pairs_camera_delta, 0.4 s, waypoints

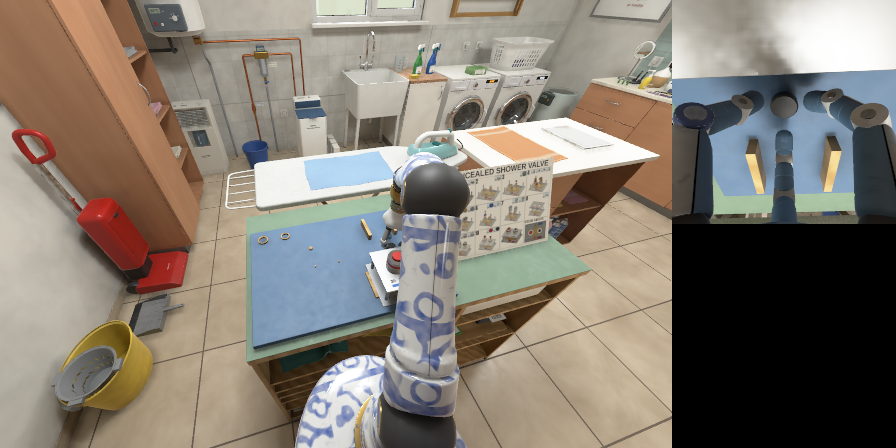R 193 61 860, 0 74 68, -95 -21 23, 41, tips 0 -29 147, 25 14 147, -24 14 147. Base. Camera 685, 0 -73 -68

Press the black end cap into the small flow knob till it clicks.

position x=+0 y=+10 z=+10 rotation rx=+0.1 ry=+0.0 rz=+0.0 grip=+1 thumb thumb_x=+0 thumb_y=+0 thumb_z=+0 index index_x=+0 index_y=+1 index_z=+0 middle middle_x=+0 middle_y=+0 middle_z=+0 | base forward=+0 left=+0 turn_left=+0.0
